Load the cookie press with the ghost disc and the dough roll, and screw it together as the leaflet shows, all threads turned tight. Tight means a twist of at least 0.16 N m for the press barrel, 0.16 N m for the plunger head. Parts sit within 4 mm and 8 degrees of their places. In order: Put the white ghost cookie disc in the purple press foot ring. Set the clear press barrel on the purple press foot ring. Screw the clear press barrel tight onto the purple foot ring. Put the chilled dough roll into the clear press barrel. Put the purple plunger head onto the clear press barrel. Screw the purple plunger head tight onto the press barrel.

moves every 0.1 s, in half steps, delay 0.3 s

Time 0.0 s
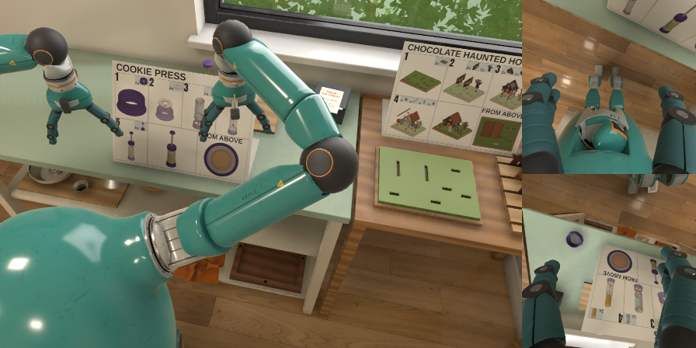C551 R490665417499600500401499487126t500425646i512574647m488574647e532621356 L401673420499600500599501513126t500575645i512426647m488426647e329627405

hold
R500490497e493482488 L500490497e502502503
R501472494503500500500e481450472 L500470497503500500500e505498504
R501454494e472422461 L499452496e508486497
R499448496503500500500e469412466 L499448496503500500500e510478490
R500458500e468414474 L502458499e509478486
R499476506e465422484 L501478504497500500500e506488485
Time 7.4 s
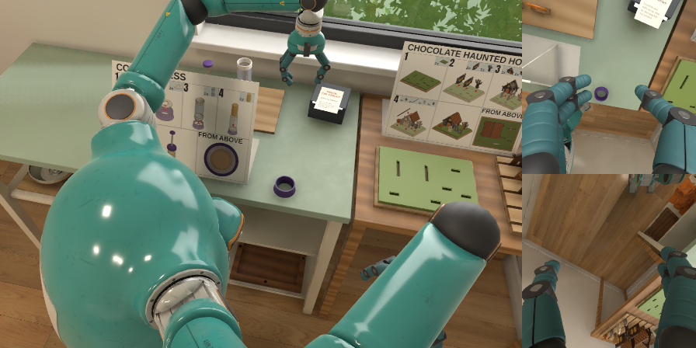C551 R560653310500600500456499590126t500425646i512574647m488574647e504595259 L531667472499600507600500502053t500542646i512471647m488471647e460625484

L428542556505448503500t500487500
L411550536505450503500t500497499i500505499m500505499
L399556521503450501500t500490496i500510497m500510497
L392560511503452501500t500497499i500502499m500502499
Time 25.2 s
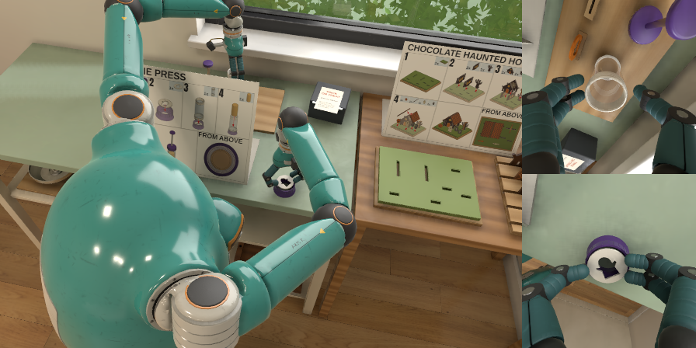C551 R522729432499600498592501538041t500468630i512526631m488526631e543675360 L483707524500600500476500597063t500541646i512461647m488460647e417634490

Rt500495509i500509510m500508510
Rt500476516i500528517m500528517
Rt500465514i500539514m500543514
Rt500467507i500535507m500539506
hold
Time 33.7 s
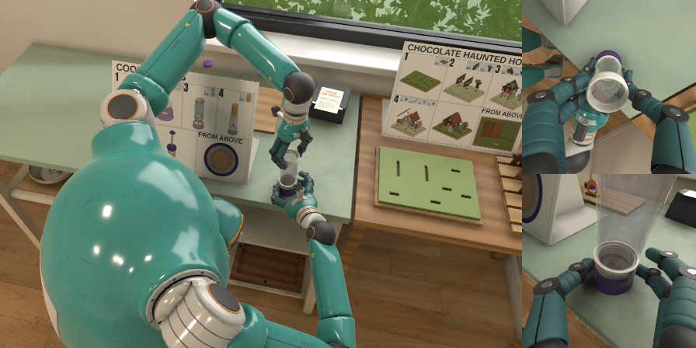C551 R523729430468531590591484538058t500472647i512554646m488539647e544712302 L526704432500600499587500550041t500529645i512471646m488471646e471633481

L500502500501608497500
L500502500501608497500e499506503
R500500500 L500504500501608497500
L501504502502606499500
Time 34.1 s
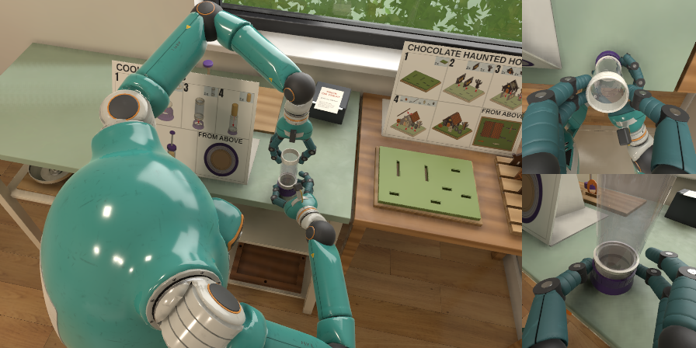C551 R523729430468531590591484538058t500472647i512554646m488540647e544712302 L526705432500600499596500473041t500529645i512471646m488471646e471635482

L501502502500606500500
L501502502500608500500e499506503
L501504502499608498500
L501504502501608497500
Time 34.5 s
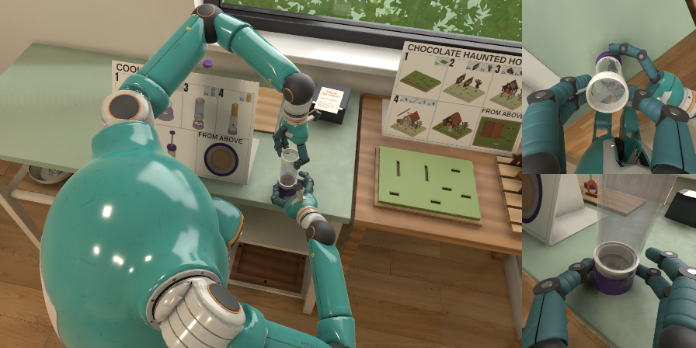C551 R523729430468531590591485538058t500472647i512554646m488540647e544712302 L526705432500600500548500412041t500529645i512471646m488471646e471637482

L499504503502608499500
L501504502500608500500e500506500
L501504502500608500500
L501504502502608499500i500522493m500522493
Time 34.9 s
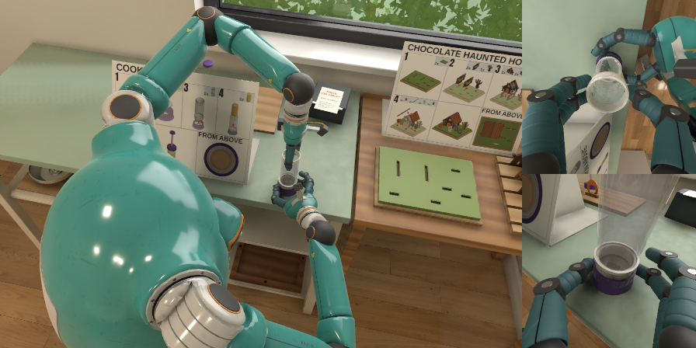C551 R523729430468531590591485538058t500473647i512554646m488540647e544712302 L526705432500600500471500404041t500529645i512471646m488471646e471639483

L500504500502608499500
L501502502499608498500e500504500
L501502502499608498500
L501502502502604499500
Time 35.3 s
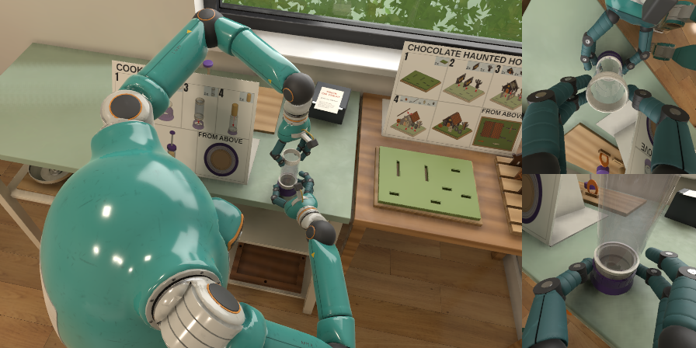C551 R523729430468531590591485538057t500473647i512554646m488540647e544711302 L526705432500600500411500454041t500529645i512471646m488471646e471641483

L502502499502586499500
L502502499500564500500
L500502500500534500500
L500502500500512500500
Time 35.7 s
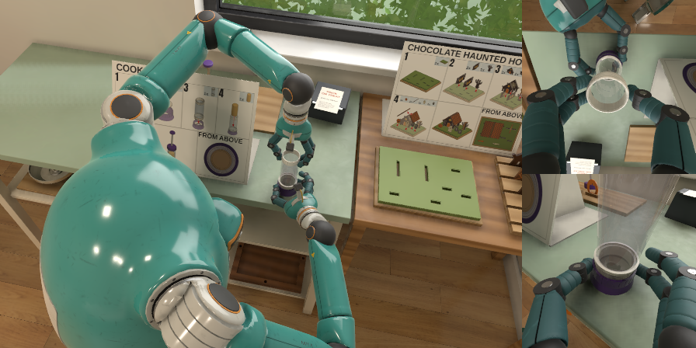C551 R523729430468531590591485538058t500473647i512554646m488540647e544712302 L526705432500600500405500531040t500529645i512471646m488471646e471642483

hold
hold
Lt500480494i500517496m500517496
L500502500500498500500t500493499i500506499m500506499
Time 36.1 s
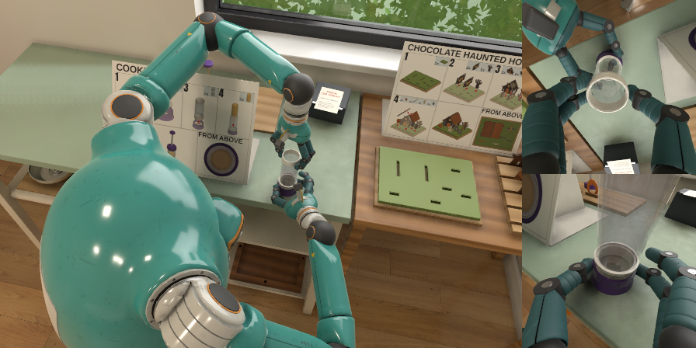C551 R523729430468531590591485538058t500473647i512554646m488540647e544712302 L526705432500600500419500558040t500529645i512471646m488471646e471643483

Lt500501500i500499500m500499500
L500502500500498500500t500502500i500498500m500498500
Lt500502500i500497500m500497500
L500502500500494500500t500503500i500496500m500496500
L500500500500482500500t500505500i500495500m500495500
L500500500500466500500i500497500
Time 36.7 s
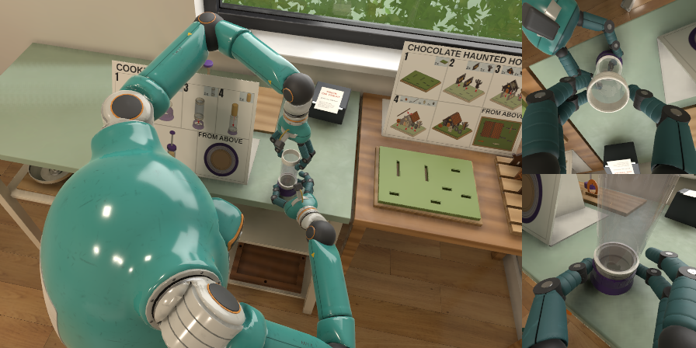C551 R523729430468531590591485538058t500472647i512554646m488540647e544712302 L526705432500600500418500557045t500532646i512469646m488470647e471643483

L500498500500436500500m500498500e499490498
L500498500500410500500t500501500
L500498500498396501500
L500500500498394501500
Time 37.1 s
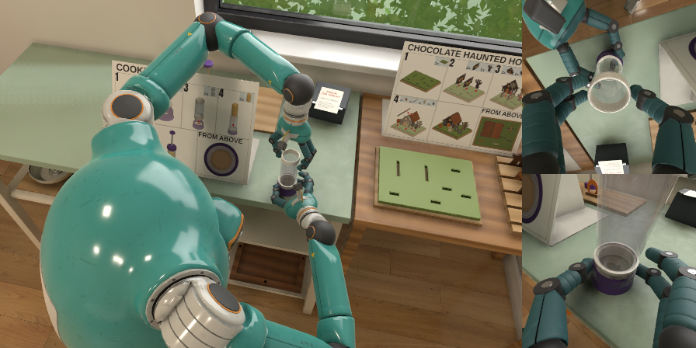C551 R523729430468531590591485538058t500472647i512554646m488540647e544712302 L526705432500600500411500546053t500536646i512465646m488465646e471643483

L500500500500394500500e499488498
L500500500500394500500
L500500500498394501500
L500500500498394501500
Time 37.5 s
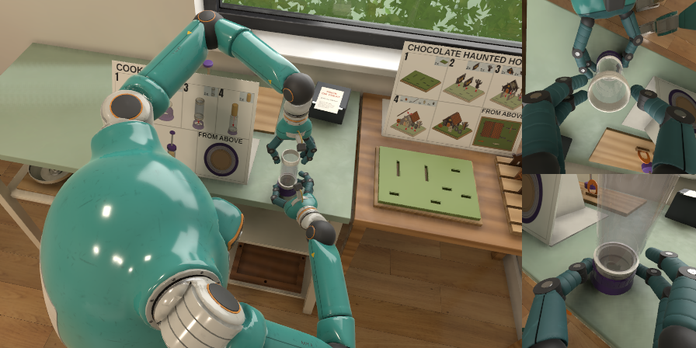C551 R523729430468531590591485538058t500472647i512554646m488540647e544711302 L526705432500600500403500476054t500537645i512465646m488465646e471641483

L500500500500394500500e499488498
L500500500500394500500
L500500500498394501500
L500500500498394501500
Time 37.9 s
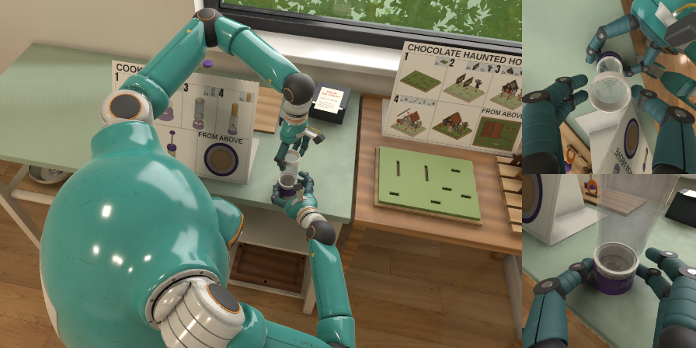C551 R523729430468531590591485538058t500472647i512554646m488540647e544711302 L526705432500600500448500414054t500537645i512465646m488465646e471640483

L500500500500394500500e501488497
L500500500500394500500
L500500500498394501500
L500500500498394501500
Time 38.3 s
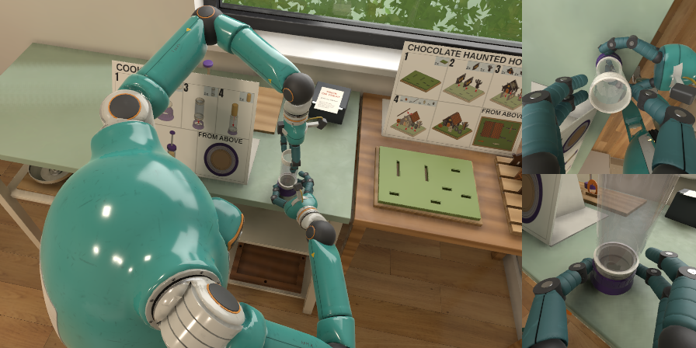C551 R523729430468531590591485538058t500472647i512554646m488540647e544711302 L526705432500600500524500403054t500537645i512465646m488465646e471638482

L500500500498394501500e501488496
L500500500500394500500
L500500500501394502500
L499500498498394501500
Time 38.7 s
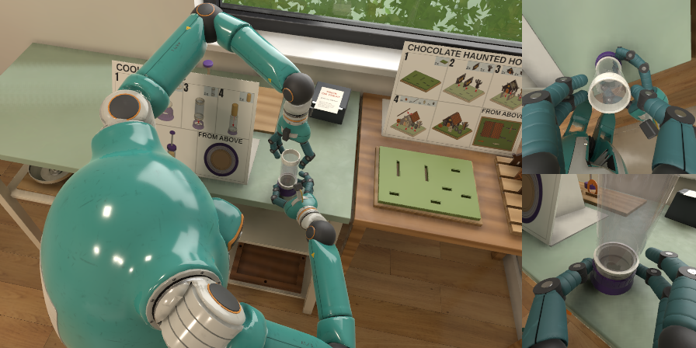C551 R523729430468531590591485538058t500472647i512554646m488540647e544712302 L526705432500600500586500449054t500537645i512465646m488465646e471636482

L500500500498394501500e499488496
L500500500498394501500
L500500500500394500500
L500502500501396502500
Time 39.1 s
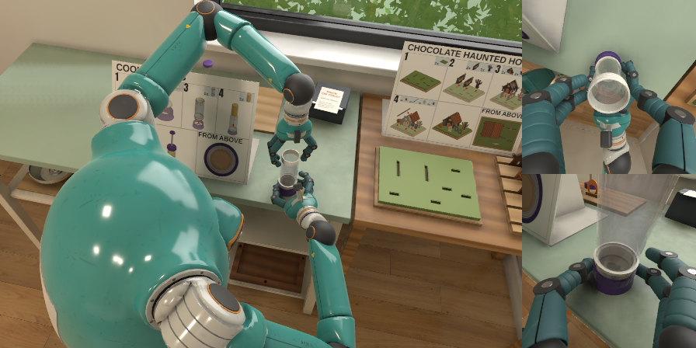C551 R523729430468531590591485538058t500472647i512554646m488540647e544712302 L526705432500600500597500524054t500537645i512465646m488465646e471634482

L500500500498396501500
L500498500498394501500e499484496
L500500500498394501500
L500500500500396500500
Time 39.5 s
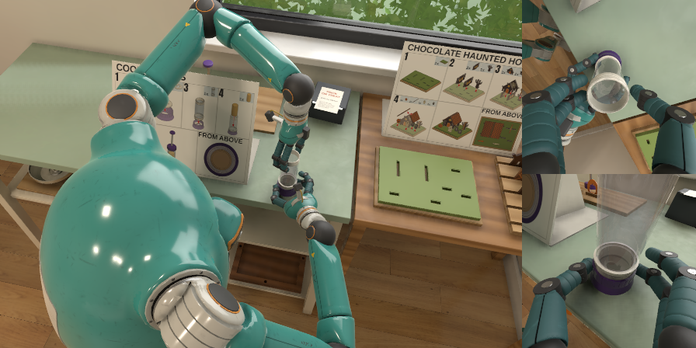C551 R523729430468531590591485538058t500472647i512554646m488540647e544711302 L526705432500600500552500586054t500537645i512465646m488465646e471632481

L500500500500414500500
L500500500500436500500
L499500498498466501500
hold
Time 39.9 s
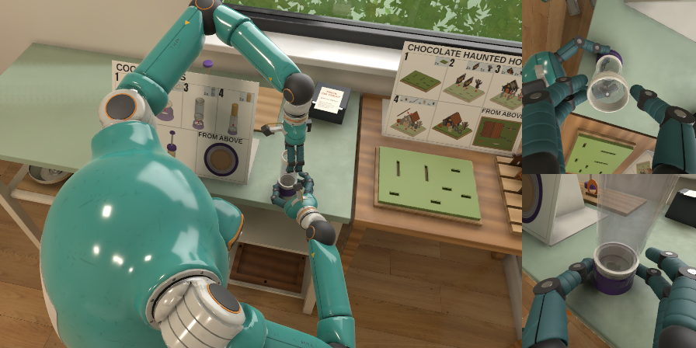C551 R523729430468531590591485538058t500472647i512554646m488540647e544712302 L526705432500600500477500597054t500537645i512465646m488465646e471629480

L500500500500498500500
hold
hold
Lt500496500i500504500m500504500
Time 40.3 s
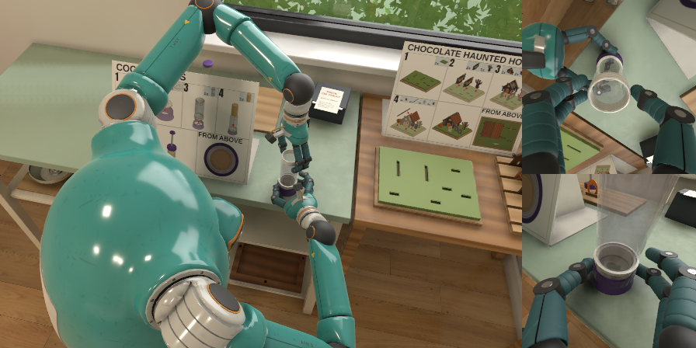C551 R523729430468531590591485538058t500472647i512554646m488540647e544712302 L526705432500600499449501586054t500537645i512465646m488465646e471629480

L500500500500502500500t500495500i500505500m500505500
Lt500495500m500505500
L500500500500502500500t500495500i500505500m500505500
Lt500495500i500505500m500505500
Lt500499500i500501500m500501500
